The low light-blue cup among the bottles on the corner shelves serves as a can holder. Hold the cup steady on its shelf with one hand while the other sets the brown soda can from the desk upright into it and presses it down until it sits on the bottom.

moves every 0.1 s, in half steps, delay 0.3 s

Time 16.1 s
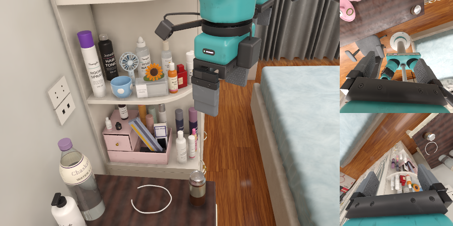C536 R558565439500600500439500421094 L519559343500600500561500580094

hold
R497508497504498496500
R496522493509492487500
R492540485518486478500
R491552481526482469500
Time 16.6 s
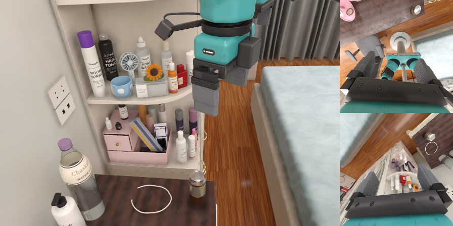C536 R558565439500600501439501421094 L519559343500600500561500580094

R486560476530476462500
R483566474532472459500
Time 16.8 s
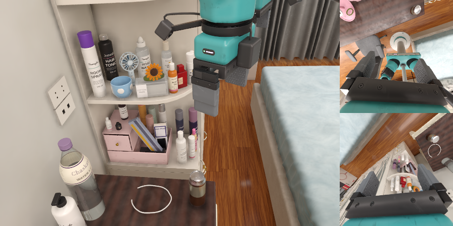C536 R558567439504600504441505419094 L519559343500600500561500580094

R482568472534468458500
R481568471532466456500
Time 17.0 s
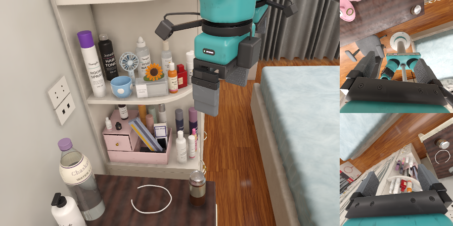C536 R556574436518597517451524416094 L519559343500600500561500580094

R478564471531464458500
R478562471531462458500
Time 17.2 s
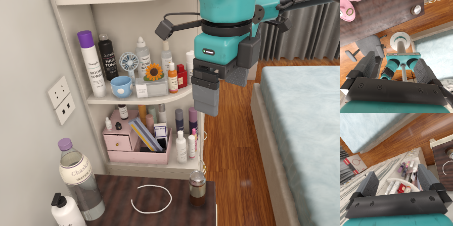C536 R554581433530590531466541415094 L519559343500600500561500580094

R478562468530462459500
R473564467528460458500
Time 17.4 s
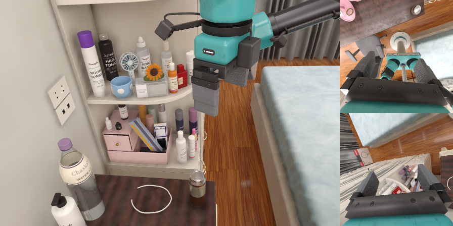C536 R552589430539580546485555418094 L519559343500600500561500580094

R472560466525458461500
R472560466525458461500
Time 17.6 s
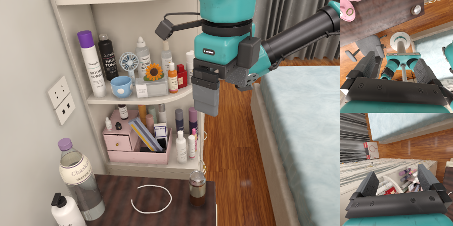C536 R550596426543567561506565424094 L519559343500600500561500580094

R470562461525456461500
R469562460523456461500
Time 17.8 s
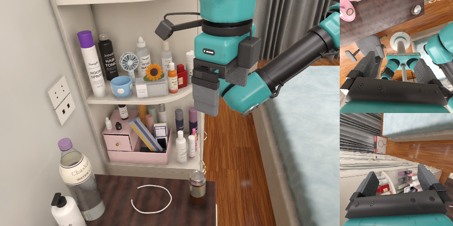C536 R546602423542553574528570434094 L519559343500600500561500580094

R469562460521456462500
R469566457520454464500
